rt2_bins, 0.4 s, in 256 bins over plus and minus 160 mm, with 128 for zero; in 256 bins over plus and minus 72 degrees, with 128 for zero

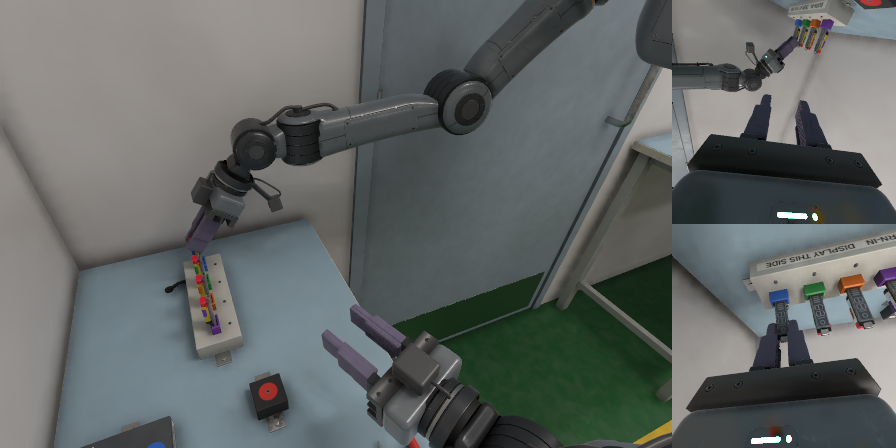R 753 -349 97, 59 -3 -80, 5 100 1, 16. L 626 -10 174, 32 -95 -1, 94 32 -12, 36. Base. Camera 767 232 547, -36 -71 -61, -90 44 2

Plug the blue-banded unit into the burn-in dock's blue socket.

0 126 128 118 128 128 128 255 128 128 128 128 128 128 157 128 128 128
